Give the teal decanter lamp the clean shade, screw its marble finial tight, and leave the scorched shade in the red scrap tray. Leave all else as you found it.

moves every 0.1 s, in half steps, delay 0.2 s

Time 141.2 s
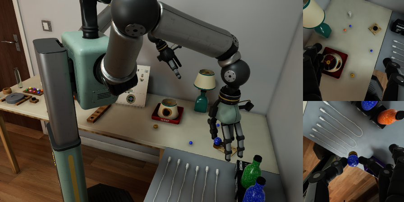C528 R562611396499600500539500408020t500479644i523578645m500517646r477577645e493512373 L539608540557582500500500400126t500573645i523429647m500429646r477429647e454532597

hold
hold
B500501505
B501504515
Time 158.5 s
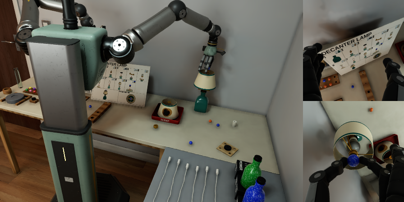C528 R598622602499600500426500433020t500480644i523579645m500518646r477579645e533532551 L423608629536582544577500437126t500573645i523429647m500429646r477429647e325531599

R497496496500610500500
R498496498498612500500
R498496498498612500500
R497496496500612500500
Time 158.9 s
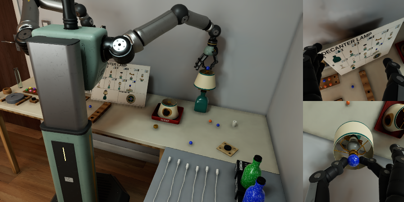C528 R599622602500600501400500509020t500480644i523579645m500518646r477579645e536536551 L423608629536582544577500437126t500573645i523429647m500429646r477429647e325531599

R497496496500610500500
R497498496500612500500
R497498496500586500500t500508497m500488496
R497496496500540500500t500499500m500499500
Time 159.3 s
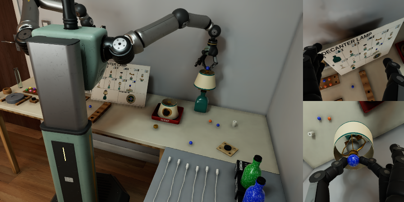C528 R599622602500600501441500580020t500480644i523579645m500518646r477579645e537541552 L423608629536582544577500437126t500573645i523429647m500429646r477429647e325531599

R497496496500484500500m500501500
R495498497500430500500t500499500
R495496497500398498500t500499500m500500499
R495496497500392498500t500499500m500500499
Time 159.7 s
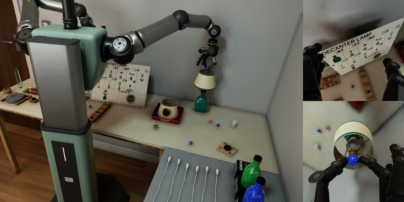C528 R599622602500600500428500570024t500478645i523579645m500520646r477579645e537541552 L423608629536582544577500437126t500573645i523429647m500429646r477429647e325531599

R495496497500390500500t500496500m500503500
R497496496500390500500t500496500
R498496498502388500500t500497500i500502499m500503500r500502499
R498498498502388500500i500512493m500502500r500512493
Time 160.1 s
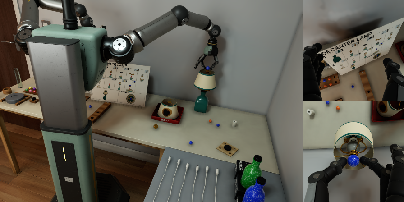C528 R599622602500600500400500505028t500476645i523579645m500522646r477579645e535536551 L423608629536582544577500437126t500573645i523429647m500429646r477429647e325531599

R497498496500392498500i500517490r500518489
R495496497500390500500i500517489r500518488
R496496499502392500500i500511492r500512491
R498496498502390500500i500506495m500501500r500508494
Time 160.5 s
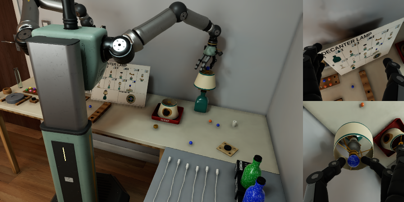C528 R599622602499600500437500422031t500474645i523596635m500524646r477595635e532532552 L423608629536582544577500437126t500573645i523429647m500429646r477429647e325531599

R497496496500390500500i500504496r500505496
R497498496500388500500
R497498496502388500500t500503500i500504496m500497500r500501499
R496496499502390500500t500505500m500496500r500501499
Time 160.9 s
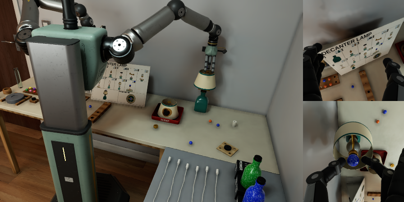C528 R599622602499600499505500400032t500474645i523598633m500524646r477601630e530530553 L423608629536582544577500437126t500573645i523429647m500429646r477429647e325531599

R496496499502390500500
R498496498500392500500t500505500m500496500
R498498498500416500500t500504500m500496500
R498498498502460500500t500499500
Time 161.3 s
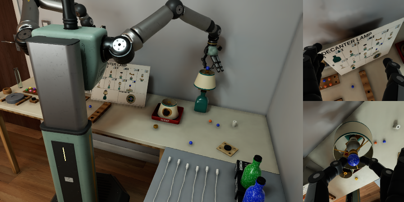C528 R599621602499600499577500437024t500478645i523598634m500521646r477602629e528530556 L423608629536582544577500437126t500573645i523429647m500429646r477429647e325531599

Rt500505498i500504496m500492497r500499501
R497498496500500500500t500511496i500501499m500484494r500494505
Rt500517493i500498502m500478490
Rt500516494i500495503r500494505
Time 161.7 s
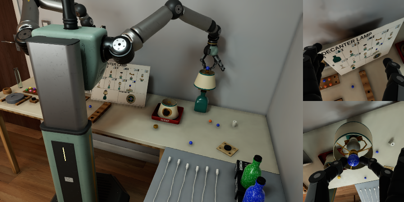C528 R599622602499600499587500452021t500479645i523597634m500519646r477601630e528530557 L423608629536582544577500437126t500573645i523429647m500429646r477429647e325531599

Rt500516494i500495503m500478491r500494505
R497496496500508500500i500496503r500493505
R498496498500546500500i500493504r500493505
R496498499500588500500i500493504r500493504
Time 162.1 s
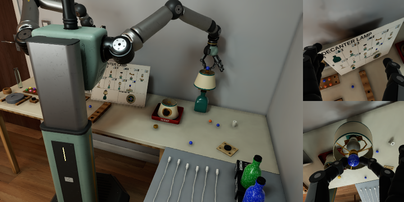C528 R599622602499600499584500446020t500480644i523592638m500518646r477592637e528530556 L423608629536582544577500437126t500573645i523429647m500429646r477429647e325531599

R496498499500610500500i500495503r500493504
R496498499500610500500i500495503r500493504
R498498498500612498500i500494503r500493504
R498498498500612498500i500496502r500494503
